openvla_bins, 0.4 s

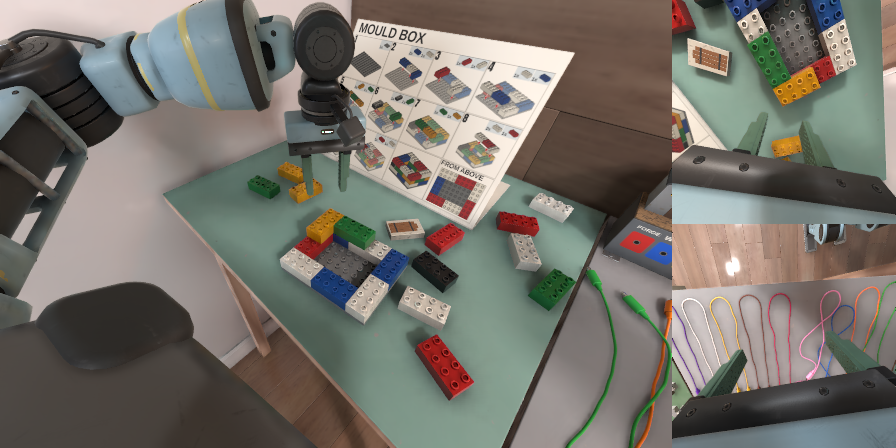R 464 237 70, 1 73 69, -82 -39 42, 110. L -17 -67 483, 0 72 69, -98 13 -14, 45. Base. Head 35 44. Camera 375, 0 -72 -69

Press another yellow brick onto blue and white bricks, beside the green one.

128 128 128 128 128 128 255 102 109 157 125 205 202 104 128 128 128 128 128
